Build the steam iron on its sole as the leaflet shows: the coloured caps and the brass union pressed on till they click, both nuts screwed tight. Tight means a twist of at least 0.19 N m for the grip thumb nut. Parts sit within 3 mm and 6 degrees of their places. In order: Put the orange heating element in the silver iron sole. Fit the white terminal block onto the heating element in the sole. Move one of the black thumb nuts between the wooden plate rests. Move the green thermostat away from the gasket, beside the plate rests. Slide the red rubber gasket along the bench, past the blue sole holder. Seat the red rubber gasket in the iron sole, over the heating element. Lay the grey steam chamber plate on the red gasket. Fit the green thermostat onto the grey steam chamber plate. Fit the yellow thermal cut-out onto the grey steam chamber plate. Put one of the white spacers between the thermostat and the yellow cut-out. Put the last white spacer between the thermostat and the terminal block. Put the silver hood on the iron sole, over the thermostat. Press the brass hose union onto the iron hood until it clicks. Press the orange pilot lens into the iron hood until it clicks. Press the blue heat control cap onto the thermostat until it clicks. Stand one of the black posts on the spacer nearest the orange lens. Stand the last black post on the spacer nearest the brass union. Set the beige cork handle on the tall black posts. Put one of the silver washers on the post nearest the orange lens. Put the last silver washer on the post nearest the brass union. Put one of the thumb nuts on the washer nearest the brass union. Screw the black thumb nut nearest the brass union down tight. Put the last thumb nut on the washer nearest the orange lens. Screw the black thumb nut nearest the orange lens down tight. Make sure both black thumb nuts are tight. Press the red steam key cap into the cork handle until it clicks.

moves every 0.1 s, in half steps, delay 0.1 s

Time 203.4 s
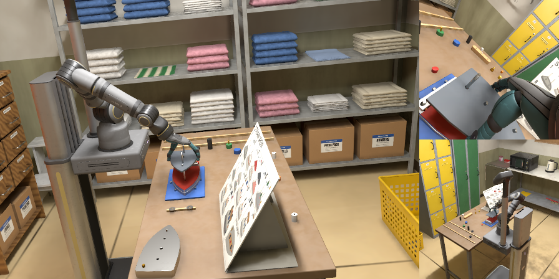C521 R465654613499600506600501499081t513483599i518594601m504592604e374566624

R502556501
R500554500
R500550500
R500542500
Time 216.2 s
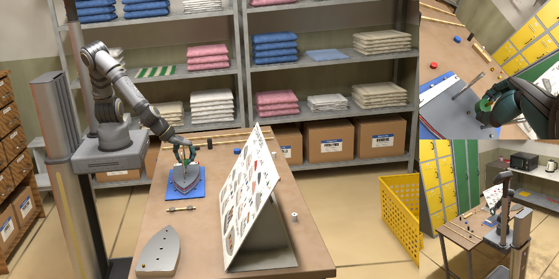C521 R466655613500600500600500501022t513520604i520554606m506554605e393554640

hold
hold
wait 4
Rt500508499i499494498
hold
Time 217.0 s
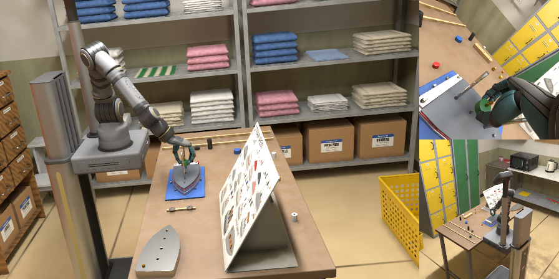C521 R465656614500600500600500501022t513520604i520554606m506554605e393554640

hold
hold
hold
R502502501
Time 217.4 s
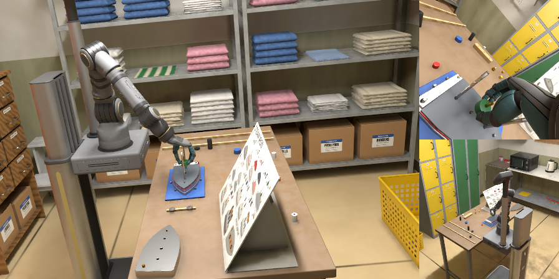C521 R465656614500600500600500501022t513520605i520554606m506554605e393554640

hold
hold
hold
R500516500t502511498m500497499
R499532502t503516496i498491498m500494498
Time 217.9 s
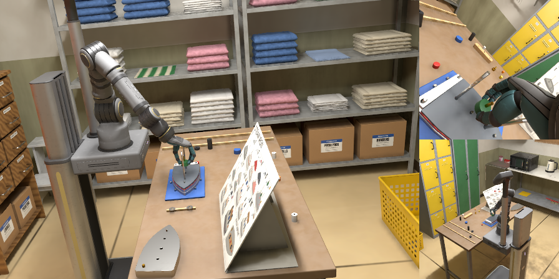C521 R466656614500600500600500501022t513520605i520554606m506554605e393554640

R499540502t503519494i498489497m499492497
R499538502t502520494i498488496m499491497
R500532500
R500526500i498487496
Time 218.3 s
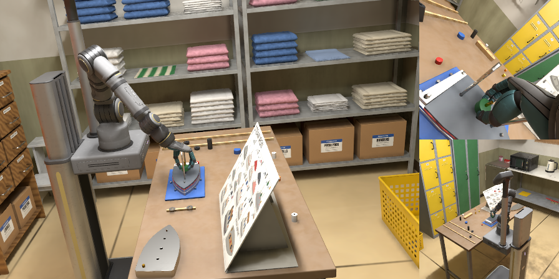C521 R465661614500600500600500501020t514521604i520554606m505553605e392556634

R500522500
R502520501
R502514501
hold
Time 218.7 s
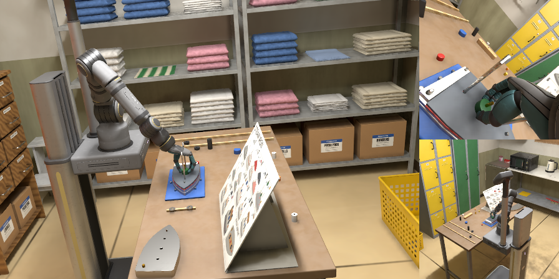C521 R465665614500600500600500501020t513521605i520554606m505553605e391559630

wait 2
R502502501
R502496501
R502496501
hold
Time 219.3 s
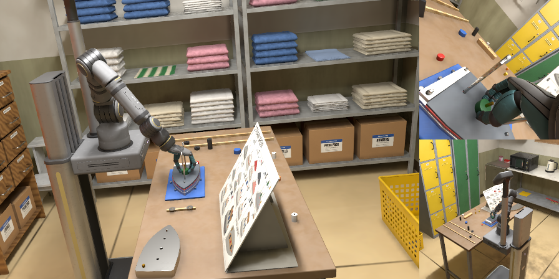C521 R465665614500600500600500501020t513521605i520553606m505553605e391559630

hold
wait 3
R501496498
R501494498
hold
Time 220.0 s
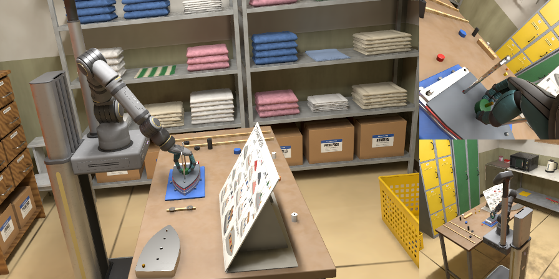C521 R465665614500600500600500501020t513521605i520554606m505553605e392559630

hold
hold
hold
R502502501
R502506501t501515496i498491497m500495498
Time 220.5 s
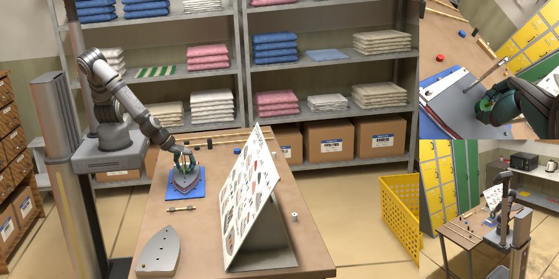C521 R465664614500600500600500501020t513521605i520554606m505553605e392558631

Rt500505499i499497499m500498499
R500504500t500499500i500501500m500501500
Rt500499500i500501500m500501500
Rt500499500i500502500m500502500
Rt500498500i500502500m500502500
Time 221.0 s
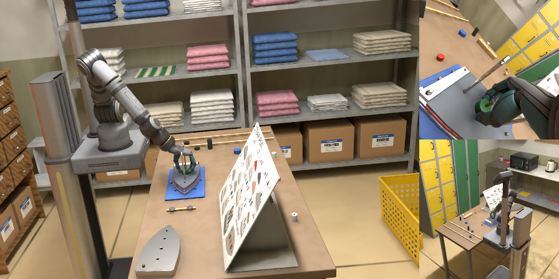C521 R465665614500600500600500501024t513518605i520556606m505555605e392559630

Rt500495500i500507500m500507500
Rt500494500i500508500m500509500
Rt500497500i500506499m500506500
Rt500500499i500502499
Rt500502500
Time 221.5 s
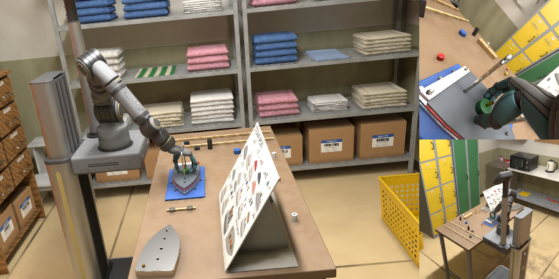C521 R465665614500600500600500501036t513514605i520563606m505562605e391559630

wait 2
R502470501e501480533
R503436500e506460570
R503398500500502500500e512446615
R513378498500504500500t500503500i500498500m501498500e518450631
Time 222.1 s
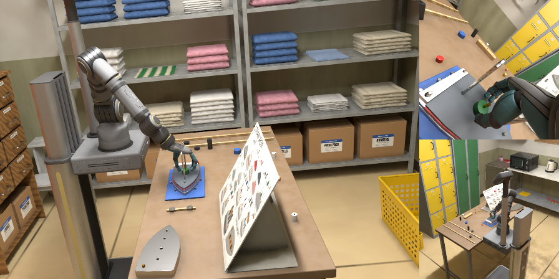C521 R465663614500600500600500501035t513515605i520563605m505563605e392557634

R543388492500506500500t500504499i500499500e518470589
R577414487502508501500t500509499i500496500m500495499e522494527
R610460478502512501500t500502500i500499500m500499500e538516461
R628502473500514500500t499498500i500499500e566532435
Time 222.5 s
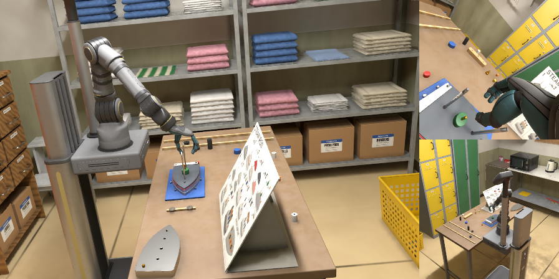C521 R470644613500600500600500498029t513520604i520562605m506561605e394551649

R640532472500514500500e594544436
R643550474498516499500e617552455
R643556474498516499500t500499500e629560476
R641556473498516499500e634568496
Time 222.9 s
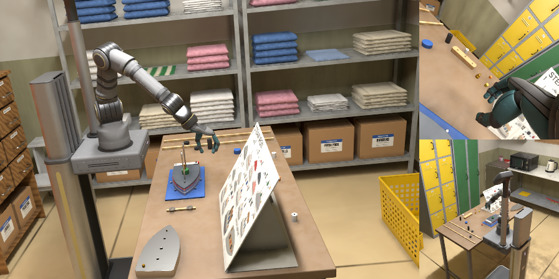C521 R491646609500600501600500491030t512518604i520561605m506561605e407557639

R641554473497516500500e636578510
R641554473497516500500e632592523
R637552475497516500500e626606531
R629550476497514497500e613616534
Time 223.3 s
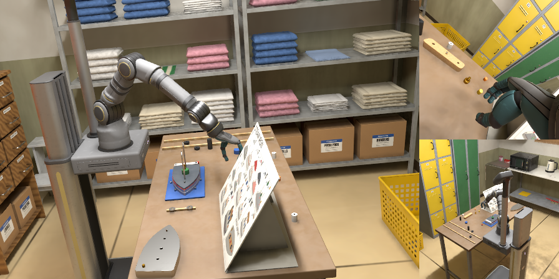C521 R513654604499600501598501482030t513518604i520561605m506561605e428568639

R601548483497510497500e586604529
R567546492
R535534499
hold
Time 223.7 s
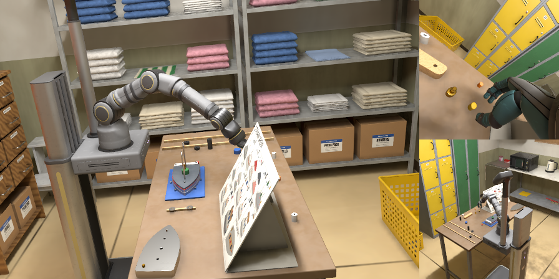C521 R529661601499600501597501476030t513518604i520561605m506561605e444585644

hold
hold
R501500498
hold
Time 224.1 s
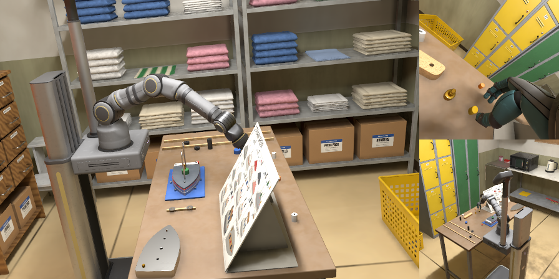C521 R532665601500600500597500475030t513518604i520561605m506561605e445588644

hold
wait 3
R500520500
R502540501
R502556501
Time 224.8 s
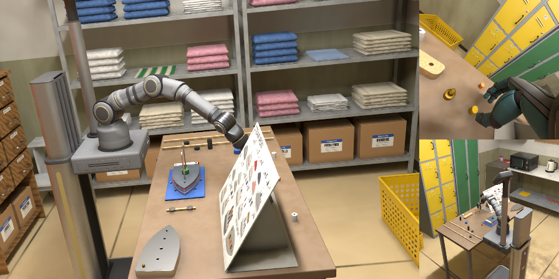C521 R533666601500600500597500475030t513518604i520561605m506561605e445588644

R502556501
R500540500
hold
hold
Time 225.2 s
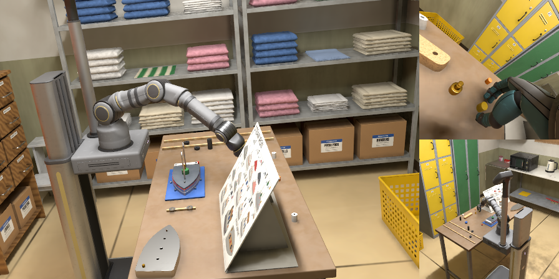C521 R533674601500600500597500475030t513518604i520561605m506561605e447593643

Rt500502500i500498500m500497500
R500500500t500504500i500496500m500495500
Ri500496500m500495500
Rt500504500i500496500m500495500
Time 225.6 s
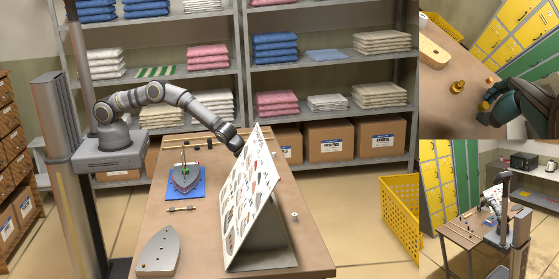C521 R533675601500600500597500475025t513520604i520558605m506557605e447594642

Rt500503500i500496500m500495500
Rt500503500i500496500m500495500
Rt500503500i500495500m500494500
Rt500504500i500495500m500494500
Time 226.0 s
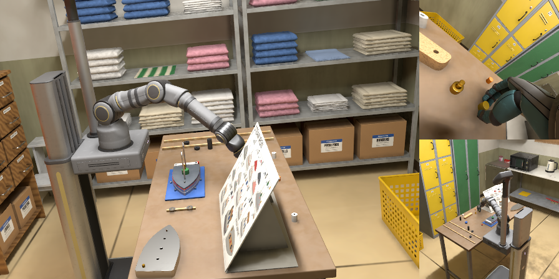C521 R533675601500600500597500475017t513523604i520554605m506552606e447594642

Rt500504500i500495500m500494500
Rt500499500i500495500m500498499
Rt500502500i500499500m500498499
Rt500507498i499499499m500497498
